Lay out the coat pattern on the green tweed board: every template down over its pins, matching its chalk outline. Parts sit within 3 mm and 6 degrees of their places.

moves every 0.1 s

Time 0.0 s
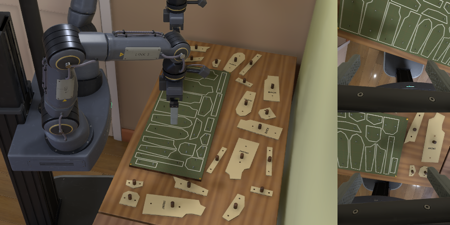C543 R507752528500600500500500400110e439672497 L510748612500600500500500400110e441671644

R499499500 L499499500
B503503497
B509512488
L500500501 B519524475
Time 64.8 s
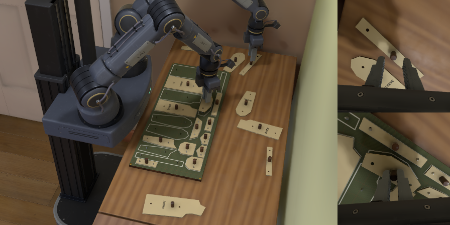C543 R540810603500600500539500408011e501693567 L593811672500600500509500400030e533701666

R499510500 L500511500
R499509500 L499511499500501500500
R499508499 L499510499
R499506499 L499507500
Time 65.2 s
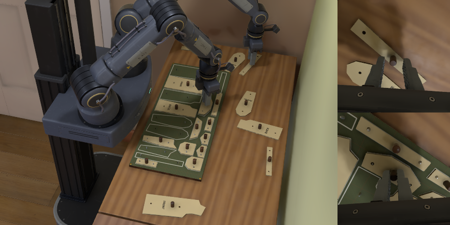C543 R540814603500600500539500408011e502695568 L593816672500600500508500400030e535704666

R499504499 L499504500
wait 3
R499499499
hold
hold
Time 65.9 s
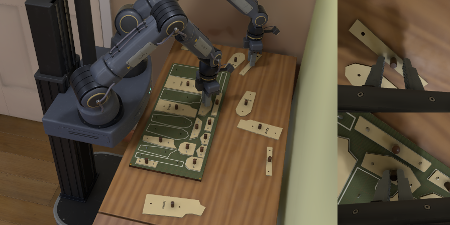C543 R540815603500600500539500408011e503696568 L593818673500600500508500400030e536705666

hold
R499499500500500500519 L499499499500500500470
hold
hold
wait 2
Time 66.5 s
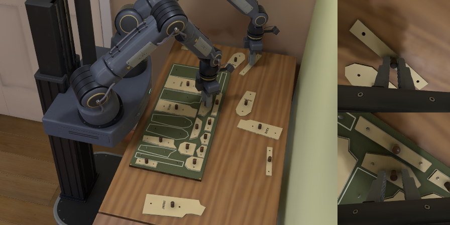C543 R540815603500600500539500408030e503696568 L593818672500600500508500400011e536705666

R499500499
R499498499 L499497500
R499495499 L499491500
R498489498 L497484498
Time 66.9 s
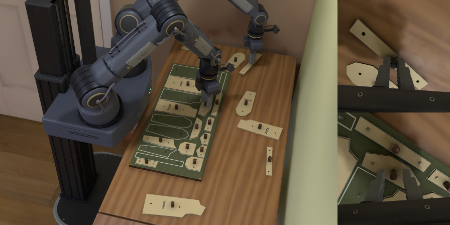C543 R540814603500600500539500408030e502695568 L593816673500600500508500400011e535704666

R497482495500500499500 L494476494500501500500
R495478488 L490472486500503500500
R493480478 L482475474500507500500
R490486468500501500500 L473482462501510500500
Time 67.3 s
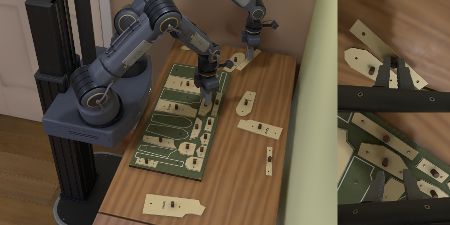C543 R538806597501600500539499408030e498690563 L588806665500600500502500400011e530696664

R488493460500502500500 L465490452501512500500
R486497454 L461496446500513500500
R485499450500502500500 L458500442499514500500
R485500450 L458500441500515500500
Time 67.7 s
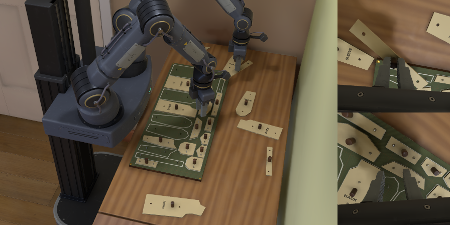C543 R533805578501600500536500407030e493685552 L572805643500600500483500401011e522688657

R485500451500502500500 L458499441500515500500
R486500451 L459498442500515500500
R485499452500502500500 L459499443500514501500
R485499451 L458500442500515501500
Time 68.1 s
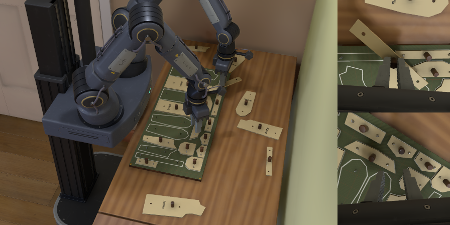C543 R527805558501600501534500406030e487682539 L555805619500600501463501407011e517683646

R485499451499502500500 L458500442499515500500
R485500451 L458499443499515500500
R485500451500502501500 L458499442500514500500
R486499451500502500500 L459499443500514500500
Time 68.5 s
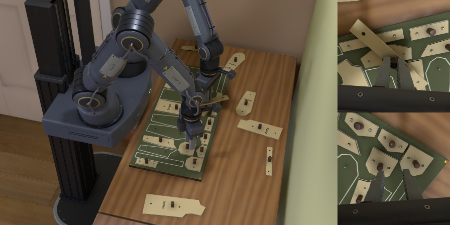C543 R521805537500600501532501405030e480681528 L538805595500600501444501417011e511681632

R486499452499502500500 L459499443499515500500
R485499452499502500500 L459499444499515501500
R485499452 L459500443500515501500
R486499452500502500500 L459500443500514500500
